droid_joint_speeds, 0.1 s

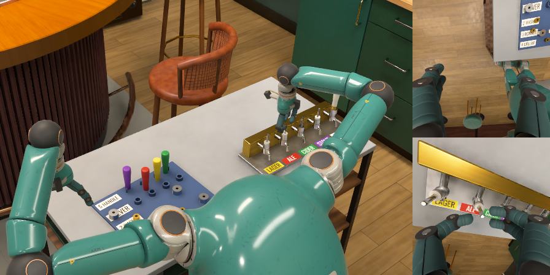R joints 111 97 -90 104 -87 82 -90, 487 -440 130, 7 -16 -98, 51 -85 17, 25, tips 0 -22 129, 12 20 131, -12 21 131. L joints 133 124 -75 123 -58 115 -56, 276 421 307, -1 -1 -100, 0 -100 1, 126, tips 0 75 145, 12 -74 147, -12 -74 147. Torso joints 414. Base. Camera -745 634 1335, 67 -41 -62, -50 -87 4

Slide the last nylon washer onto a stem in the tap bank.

[0.17, -0.06, 0.19, 0.21, 0.13, 0.28, 0.09, 0.79, 0.000, 0.000, 0.000, 0.000, 0.000, 0.000, 0.000, 0.000, 0.000, 0.00, 0.00, 0.00, -0.01, 0.00, 0.00, -0.01, 0.00, 0.000, 0.000, 0.000, 0.000, 0.000, 0.000, 0.000, 0.000, 0.000, 0.000, 0.000, 0.000, 0.00]
